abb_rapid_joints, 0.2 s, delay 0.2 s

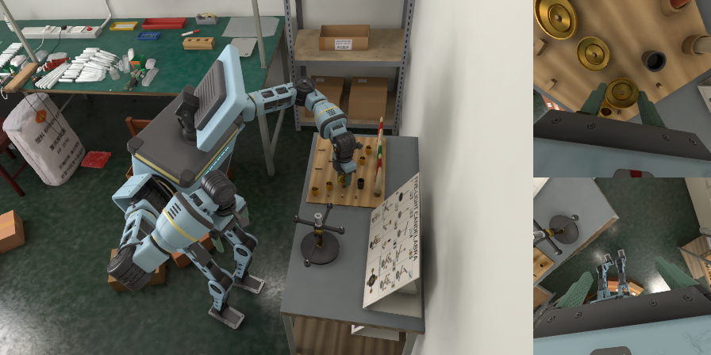R joints 142 51 -83 110 -60 111 -108, 390 -246 413, 0 0 -100, -10 -99 0, 110. L joints 96 62 -87 100 -99 80 -88, 483 369 67, 0 0 -100, 81 -59 0, 55. Torso joints 444. Base. Camera 950 -772 1445, -41 54 -73, 86 49 -12
T_ROB_R: MoveAbsJ [142.0,51.3,-82.8,110.3,-60.3,110.6,-108.4], vmax, fine, tool0;
T_ROB_R: g_MoveTo 110.0;
T_ROB_L: MoveAbsJ [96.3,62.1,-87.2,99.8,-99.3,80.2,-87.9], vmax, fine, tool0;
T_ROB_L: g_MoveTo 55.3;
Set_torso [444.3];
Set_base [0.0,0.0,0.0];

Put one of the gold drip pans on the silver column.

T_ROB_R: MoveAbsJ [142.3,51.2,-82.6,110.2,-60.1,110.8,-108.4], vmax, fine, tool0;
T_ROB_L: MoveAbsJ [105.0,58.0,-85.8,102.9,-93.9,88.8,-86.1], vmax, fine, tool0;
T_ROB_L: g_MoveTo 41.6;
Set_torso [442.7];
